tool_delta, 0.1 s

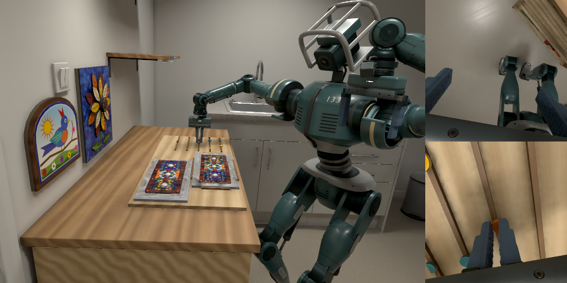R -47 415 1371, 0 100 0, -100 0 -2, 9. L 373 142 647, 0 100 0, -55 0 84, 110. Base. Camera 449, 2 29 96, 100 -5 0

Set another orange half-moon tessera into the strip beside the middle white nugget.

R500500497500500500491 L500500500 B500500500
